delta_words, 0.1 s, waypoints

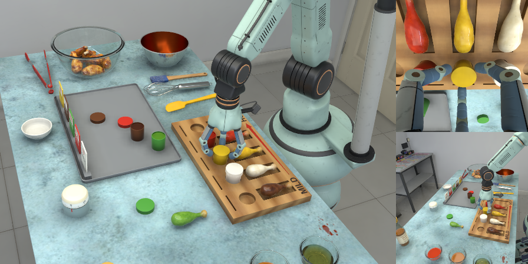R 120 813 991, 1 100 -1, -12 -1 -99, 48, tips 0 -29 145, 30 17 146, -29 17 146. Base. Camera 871, 4 61 79, 100 -7 0

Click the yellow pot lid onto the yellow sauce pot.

R up 1 tipaway 0 open 7t500493501i501501501m497502500 B501500500
